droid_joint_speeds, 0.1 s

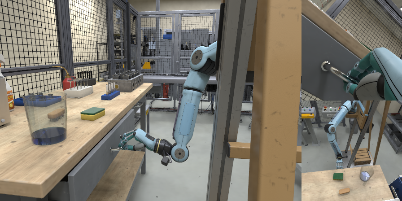R joints -45 108 19 78 -51 -92 -17, 365 554 48, 2 91 -42, 0 42 91, 0, tips 15 41 123, 21 50 125, 5 47 122, -13 50 122, -28 56 110. Torso joints 844. Camera -429 310 420, 96 15 -21, 16 -99 0

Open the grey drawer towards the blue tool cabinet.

[0.20, -0.18, -0.28, 0.67, -0.08, -0.19, -0.19, 1.00, 0.000, 0.000, 0.000, 0.000, 0.000, 0.000, 0.000, 0.000, 0.000, 0.000, 0.000, 0.000, 0.000, 0.000, 0.000, -0.002]
